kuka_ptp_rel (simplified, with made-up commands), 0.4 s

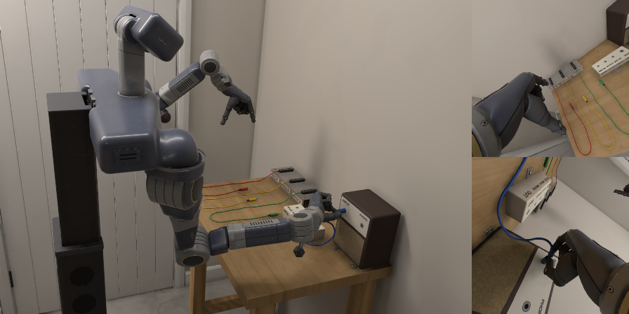R joints -49 31 62 83 49 -52 -161, 652 -49 146, 99 0 -14, 0 100 0, 0, tips 18 37 107, 19 53 109, 6 45 62, -10 43 56, -22 42 51. L joints 70 78 -50 105 69 -98 21, 468 351 313, 0 0 -100, -100 0 0, 72, tips 15 12 123, 16 -105 124, 6 -44 75, -10 -40 66, -21 -39 60. Torso joints 639. Base. Camera -156 -1070 867, 37 84 -41, 93 -37 7

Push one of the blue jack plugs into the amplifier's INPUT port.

R: PTP_REL {A1 -0.51, A2 -0.55, A3 0.17, A4 0.26, A5 0.42, A6 0.32, A7 -0.03}
R: GRIP(1.9)
R: SET_thumb({thumb_x -2.0, thumb_y -21.7, thumb_z 8.1})
R: SET_index({index_x -3.7, index_y 26.2, index_z 8.9})
R: SET_middle({middle_x 0.0, middle_y -1.1, middle_z 9.1})
R: SET_ring({ring_x 0.4, ring_y -1.6, ring_z 6.0})
R: SET_little({little_x -0.4, little_y -1.0, little_z 4.9})
L: PTP_REL {A1 -1.94, A2 -0.66, A3 -3.70, A4 3.81, A5 -5.02, A6 -1.71, A7 8.37}
L: GRIP(50.3)
L: SET_thumb({thumb_x 0.1, thumb_y -16.2, thumb_z 0.4})
L: SET_index({index_x -1.1, index_y 18.1, index_z -2.8})
